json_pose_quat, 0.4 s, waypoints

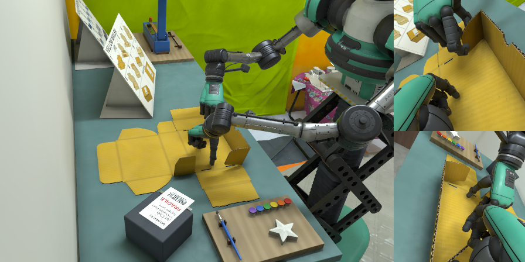R 491 -69 50, 0 0 -100, 36 93 0, 30, tips 15 16 107, 16 78 108, 6 44 74, -10 40 66, -21 39 60. L 562 48 17, 0 0 -100, -15 99 0, 50, tips 15 -2 124, 15 -90 126, 6 -44 74, -10 -40 66, -22 -39 60. Base. Camera 866 864 689, -26 -79 -56, -96 29 4
{"right": {"position": [0.491, -0.069, 0.050], "rotation": [0.001, 0.182, 0.983, 0.001], "gripper": 0.030, "thumb": [0.015, 0.016, 0.107], "index": [0.016, 0.078, 0.108], "middle": [0.006, 0.044, 0.074], "ring": [-0.010, 0.040, 0.066], "little": [-0.021, 0.039, 0.060]}, "left": {"position": [0.562, 0.048, 0.017], "rotation": [0.002, -0.075, 0.997, 0.000], "gripper": 0.050, "thumb": [0.015, -0.002, 0.124], "index": [0.015, -0.090, 0.126], "middle": [0.006, -0.044, 0.074], "ring": [-0.010, -0.040, 0.066], "little": [-0.022, -0.039, 0.060]}, "base": [0.000, 0.000, 0.000]}

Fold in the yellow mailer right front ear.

{"right": {"position": [0.475, -0.043, 0.067], "rotation": [0.010, 0.128, 0.992, 0.005], "thumb": [0.016, 0.017, 0.106], "index": [0.015, 0.079, 0.108], "middle": [0.006, 0.044, 0.075], "little": [-0.021, 0.039, 0.059]}, "left": {"position": [0.561, 0.048, -0.001], "rotation": [-0.004, -0.078, 0.997, 0.025], "gripper": 0.054, "index": [0.014, -0.100, 0.125], "middle": [0.006, -0.043, 0.074], "little": [-0.021, -0.039, 0.060]}}
